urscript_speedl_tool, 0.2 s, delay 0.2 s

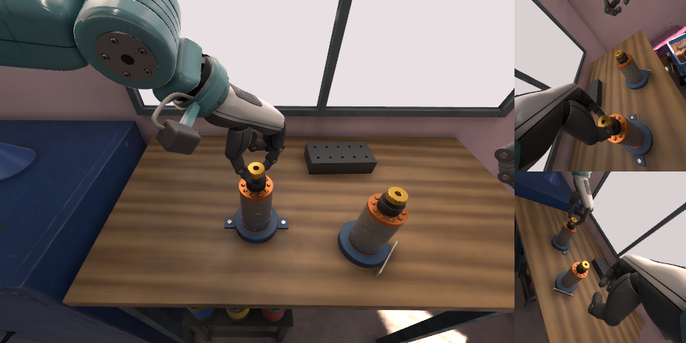R 288 190 138, 0 100 0, -49 0 87, 5, tips 18 33 106, 18 62 107, 6 43 74. L -1 246 246, -1 100 1, -87 -1 -48, 11, tips 15 -28 124, 15 -65 125, 6 -45 62. Base. Head 1 46. Camera 1266, 0 72 69, 100 0 0

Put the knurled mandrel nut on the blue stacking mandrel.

speedl(in_tool([0.000, 0.000, 0.000, 0.00, 0.00, 0.00]), a=5) # right
rq_move(242) # right
set_thumb([0.000, 0.000, 0.000]) # right
set_index([0.000, 0.000, 0.000]) # right
set_middle([0.000, 0.000, 0.000]) # right
speedl(in_tool([0.000, -0.001, 0.004, 0.01, -0.01, 0.53]), a=5) # left
rq_move(255) # left
set_thumb([0.000, 0.000, 0.000]) # left
set_index([0.000, 0.000, 0.000]) # left
set_middle([0.000, 0.000, 0.000]) # left
set_base([0.000, 0.000, 0.00])
set_head([0.00, 0.00])
